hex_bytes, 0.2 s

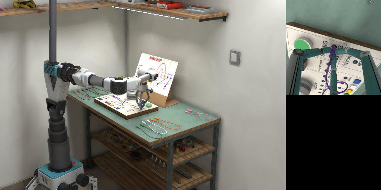R -16 1055 2667, -8 98 20, -93 0 -38, 7, tips 0 -12 198, 5 7 197, -7 5 198. Base. Camera 1935, 0 34 94, 100 0 0

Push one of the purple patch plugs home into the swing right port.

7ED7EC77880895D7FDF4E8007BF80D83384181A7D880D80D800800800
